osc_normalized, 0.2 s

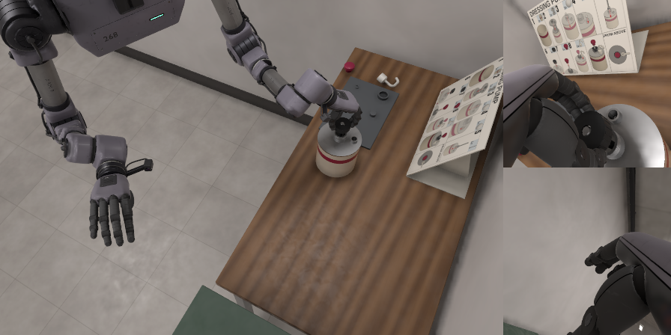R 524 -238 465, 83 -30 -46, 49 0 87, 96, tips 15 -12 123, 26 105 124, 5 106 125, -16 106 122, -40 102 103. L 401 436 212, 0 0 -100, -26 -97 0, 42, tips 14 -18 124, 23 -75 125, 5 -76 125, -12 -43 56, -28 -40 51. Base. Camera 960 -143 1240, -48 22 -85, 51 86 -7

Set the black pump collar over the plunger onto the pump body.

[0.000, 0.000, 0.000, 0.000, 0.000, 0.000, -1.00, 0.000, 0.000, 0.000, 0.000, 0.000, 0.000, 0.000, 0.000, 0.000, 0.000, 0.000, 0.000, 0.000, 0.000, 0.000, -0.002, -0.010, -0.082, -0.002, 0.000, 0.009, 0.43, 0.000, 0.000, 0.000, 0.000, 0.000, 0.000, 0.000, 0.000, 0.000, 0.000, 0.000, 0.000, 0.000, 0.000, 0.000, 0.000, 0.000, 0.000]
